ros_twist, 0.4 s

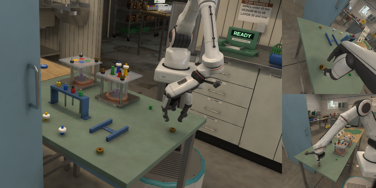R 615 57 69, -2 -1 -100, 34 -94 0, 21, tips 21 37 176, 22 96 178, 9 62 106, -14 57 94, -31 56 84. Base. Camera 1745 92 611, -92 -16 -37, -21 97 11

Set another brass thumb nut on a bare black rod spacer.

twist: {linear: {x: 0.003, y: 0.002, z: -0.041}, angular: {x: 0.00, y: 0.00, z: 0.00}}
gripper: {position: 0.021}
thumb: {thumb_x: 0.000, thumb_y: 0.000, thumb_z: 0.000}
index: {index_x: 0.000, index_y: 0.000, index_z: 0.000}
middle: {middle_x: 0.000, middle_y: 0.000, middle_z: 0.000}
ring: {ring_x: 0.000, ring_y: 0.000, ring_z: 0.000}
little: {little_x: 0.000, little_y: 0.000, little_z: 0.000}
cmd_vel: {linear: {x: 0.000, y: 0.000}, angular: {z: 0.000}}
